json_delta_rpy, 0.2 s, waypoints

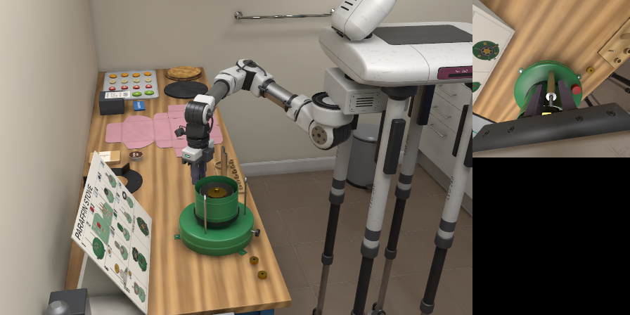R 665 30 940, 0 0 -100, -65 -76 0, 28. Base. Camera 802 1393 1768, -16 -86 -48, -98 18 1

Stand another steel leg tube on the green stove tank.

{"arm": {"position": {"x": -0.1, "y": 0.0, "z": 3.3}, "rotation": {"roll": 0.0, "pitch": 0.0, "yaw": 0.5}}, "base": {"forward": 0.0, "left": 0.1, "turn_left": 0.0}}
